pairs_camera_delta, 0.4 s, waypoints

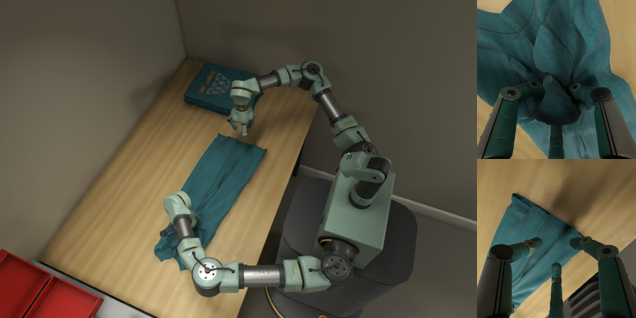R 19 -128 1462, 3 54 84, 93 30 -23, 50, tips 0 -34 146, 28 17 147, -29 17 147. L -200 286 1347, 4 55 83, -94 -26 21, 19, tips 0 17 143, 17 -10 142, -14 -8 140. Base. Camera 1297, -3 -54 -84

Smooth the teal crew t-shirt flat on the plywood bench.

R: position x=+1 y=+1 z=+0 grip=-1 thumb thumb_x=+0 thumb_y=+0 thumb_z=-1 index index_x=+0 index_y=+0 index_z=+0 middle middle_x=+0 middle_y=+0 middle_z=+0 | L: position x=+1 y=+2 z=+2 rotation rx=-0.1 ry=+0.0 rz=+0.1 grip=+4 thumb thumb_x=+0 thumb_y=-1 thumb_z=+1 index index_x=+4 index_y=-3 index_z=+3 middle middle_x=-3 middle_y=-2 middle_z=+4 | base forward=+0 left=+0 turn_left=+0.0
